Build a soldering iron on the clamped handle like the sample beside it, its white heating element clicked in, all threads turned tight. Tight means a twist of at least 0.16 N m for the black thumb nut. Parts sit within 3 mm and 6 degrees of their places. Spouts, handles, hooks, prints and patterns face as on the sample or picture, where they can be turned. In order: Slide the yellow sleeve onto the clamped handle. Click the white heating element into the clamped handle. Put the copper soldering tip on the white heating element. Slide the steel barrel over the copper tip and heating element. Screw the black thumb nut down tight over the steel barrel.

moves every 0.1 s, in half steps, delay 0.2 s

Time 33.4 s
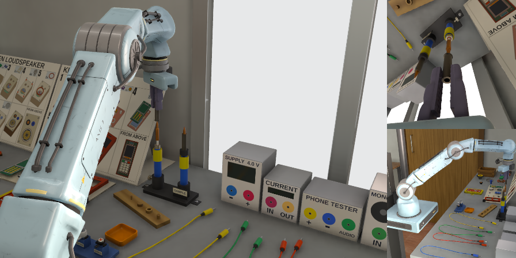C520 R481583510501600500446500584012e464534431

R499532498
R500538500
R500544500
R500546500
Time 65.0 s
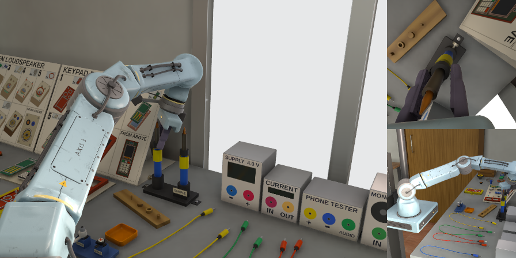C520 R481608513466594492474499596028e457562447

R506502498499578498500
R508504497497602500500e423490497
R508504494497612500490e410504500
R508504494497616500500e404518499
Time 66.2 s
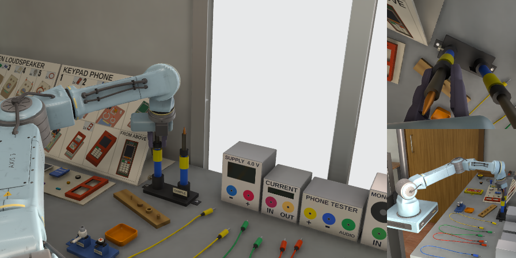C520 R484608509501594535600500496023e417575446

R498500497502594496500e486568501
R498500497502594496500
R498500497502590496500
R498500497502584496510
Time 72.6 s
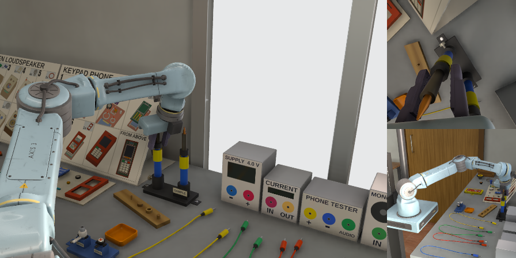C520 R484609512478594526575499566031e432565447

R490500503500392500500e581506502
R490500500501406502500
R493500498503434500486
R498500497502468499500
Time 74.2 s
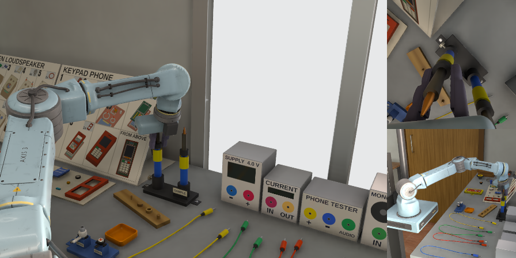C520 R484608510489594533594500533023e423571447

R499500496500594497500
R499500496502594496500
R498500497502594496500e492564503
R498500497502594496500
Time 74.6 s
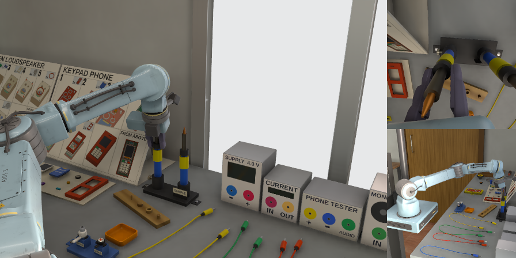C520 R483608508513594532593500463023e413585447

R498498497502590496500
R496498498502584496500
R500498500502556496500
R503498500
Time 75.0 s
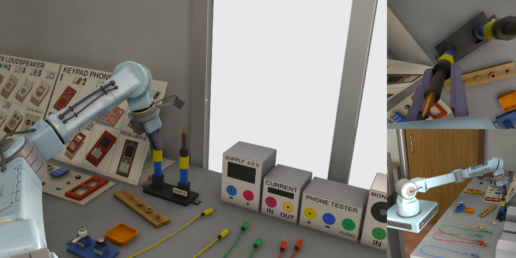C520 R482609507531594516549499413022e412596447

R504498499502506499500
hold
R506498501502502499510
R506498498502502499508
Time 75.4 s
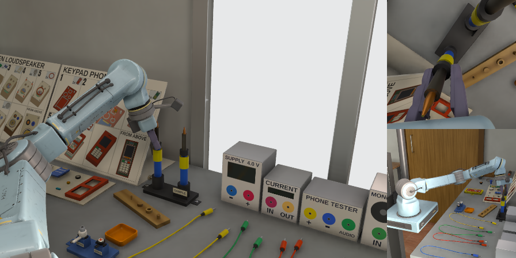C520 R481609507535593509526499404022e414597448

R504500495502500499500
R502500496500478500500
R506500501500452500500
R508498504500430500500e490486497
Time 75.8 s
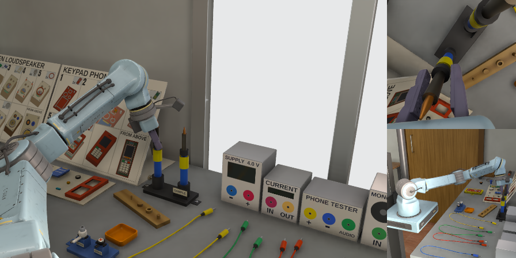C520 R482609506535593509526499403031e414597448

R508500507500416500500e497476500
R509500508500410500500e499458498
R507498510500410500500e511444502
R506500511500408500500e522438503
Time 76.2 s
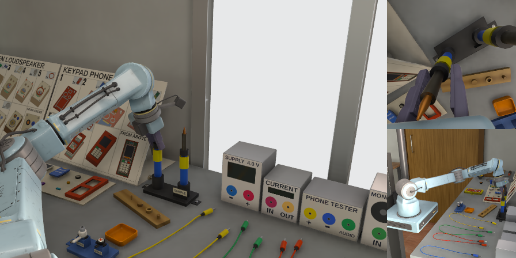C520 R484609507527593524568499427031e412594447

R506502511500408500500e531430502
R500500510500408500500e541428502
R498498511500406500500e554430502
R498500511500410500500e558438501
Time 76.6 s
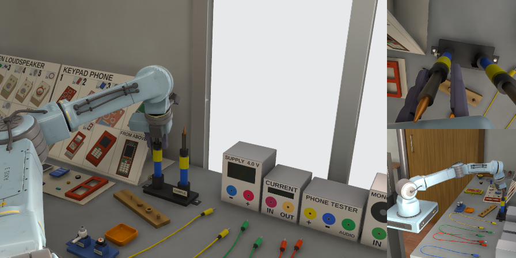C520 R485609509506593536599499487031e416581447

R498500507501424502500e556452501
R495500504501448502486
R496500501500476500500
R495498496499508498500
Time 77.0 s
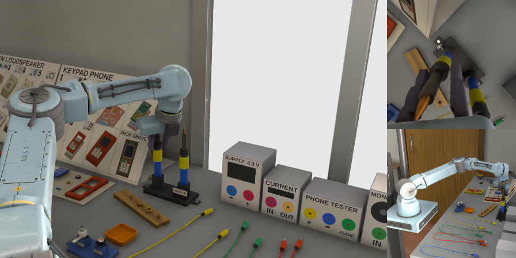C520 R485609511483593532587498550031e427568447

R499498496499540498500
R502498496498564501500
R500498493498582501500e446558501
R500498493499584498500
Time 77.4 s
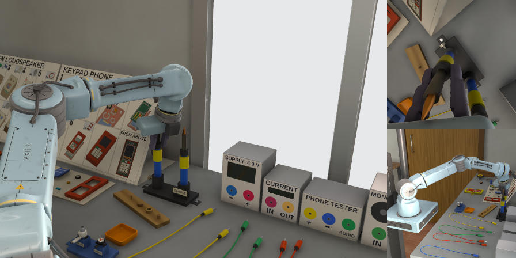C520 R484609511484593532588499548023e425568447

R498496494499570498490
R499496496502558499500
R499496496502554499500e480546500
R499496496502552499500
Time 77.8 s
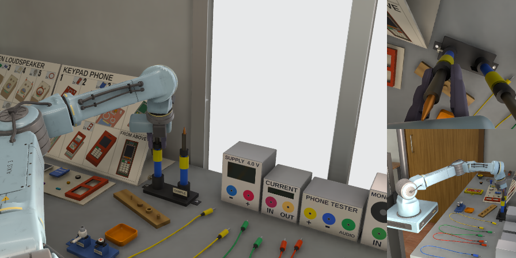C520 R484609509503594535600499493022e416579447

R499496496502548499500
R499496498502534499500
R500496500502516499500
hold
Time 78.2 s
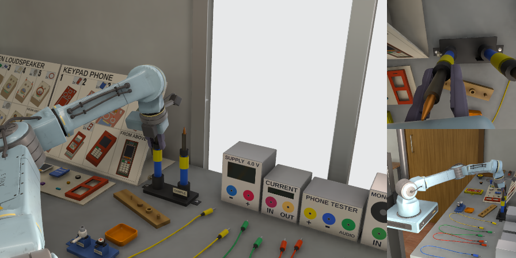C520 R483609508516594532590500456022e412587447

hold
R500496500502518499500
R502496499502534499500
R500496500502540499500
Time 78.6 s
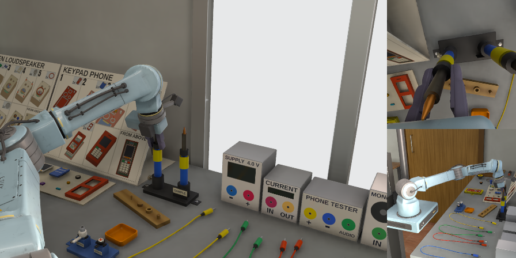C520 R483609508518593531587499450022e412589447

R500496500502540499500
R501496502502526499500
R503496500
hold
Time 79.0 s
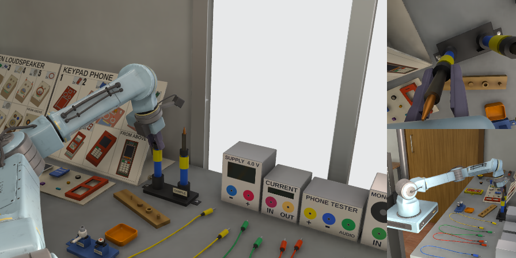C520 R483609508525593525571500430022e411593447

hold
R500496500502520499500e504514502
R499496498502536499500
R498498497500542500500
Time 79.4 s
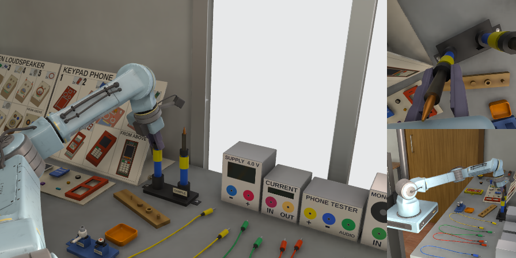C520 R483609508527593524567500426022e411593447

R498498497500542500500
R498498497500526500500
R499498498500510500500
hold
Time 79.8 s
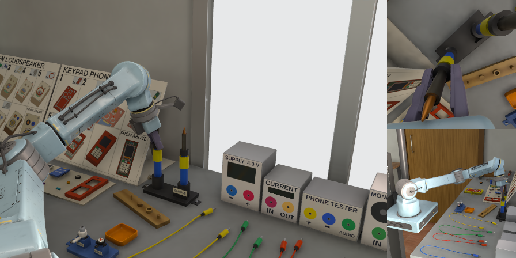C520 R482609507533593516544500410023e413596447

hold
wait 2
R499498498500500500510
hold
R500500500
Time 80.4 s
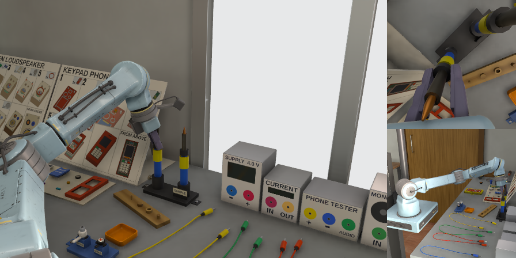C520 R482609507533593515542500409022e413597448

hold
R500498497
R498492494
R494480492
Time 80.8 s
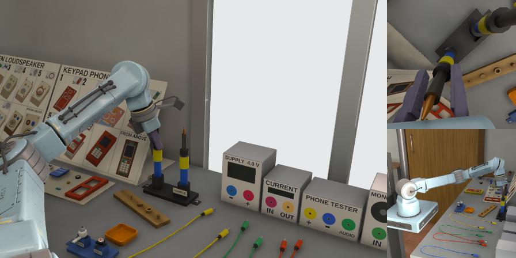C520 R482609507533593515542500409033e413597448

R487462492
R480440490e492460496
R473424488
R472422483
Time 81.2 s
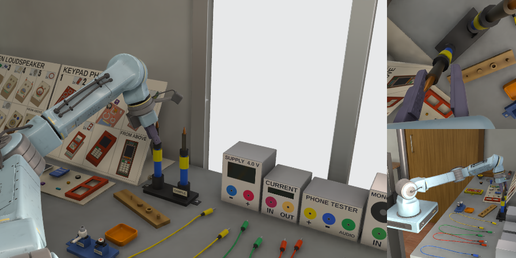C520 R480602506533593515542500409033e411593447

R473430478
R478450467
R483466453
R487480452
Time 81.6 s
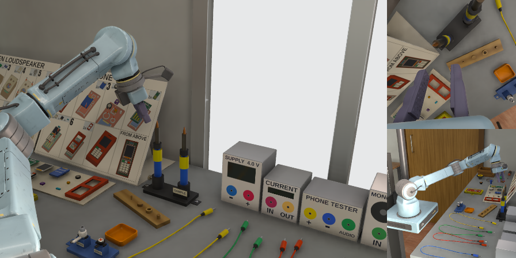C520 R475587501533593515542500409033e407581444

R492490466
R496496481
hold
R500500497
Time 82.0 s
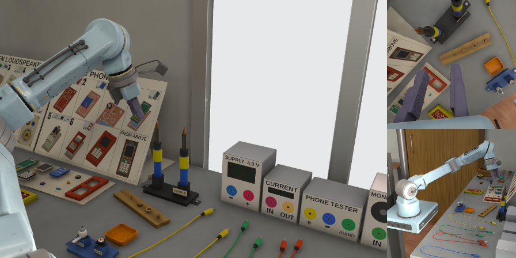C520 R472583492533593515542500409033e401577440

hold
R500500500
hold
hold
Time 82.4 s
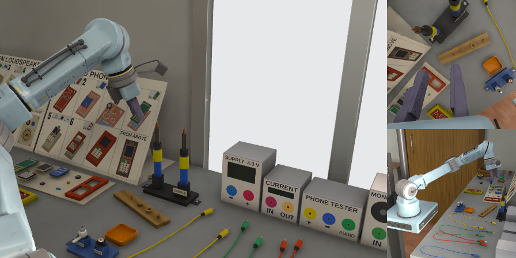C520 R472583492533593515542500409033e400577440

hold
hold
hold
hold
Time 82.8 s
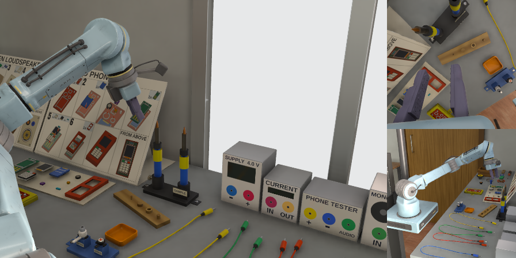C520 R472583492533593515542500409033e400576440

done
